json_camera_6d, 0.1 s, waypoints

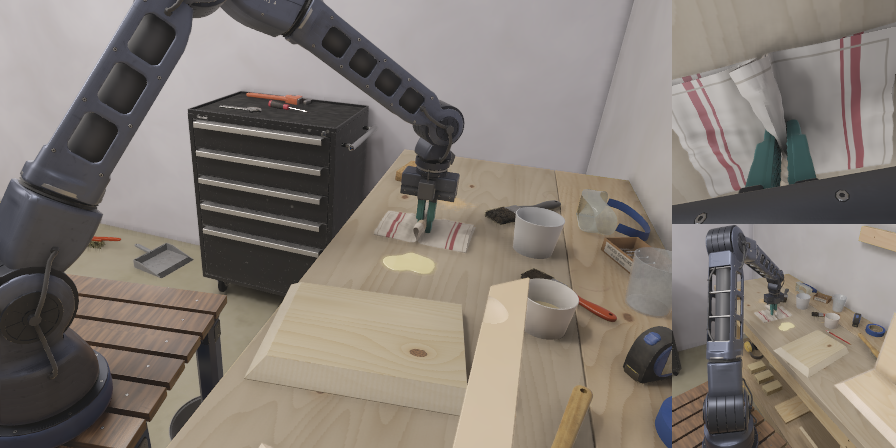R 190 3 1052, -4 90 44, 94 18 -30, 8. Camera 1471, 4 -90 -44
{"arm": {"position": [0.190, 0.003, 1.052], "rotation": [0.347, -0.400, 0.848, 0.937, 0.184, -0.297], "gripper": 0.008}}

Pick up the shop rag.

{"arm": {"position": [0.182, -0.052, 1.015], "rotation": [0.347, -0.400, 0.848, 0.937, 0.183, -0.297], "gripper": 0.006}}
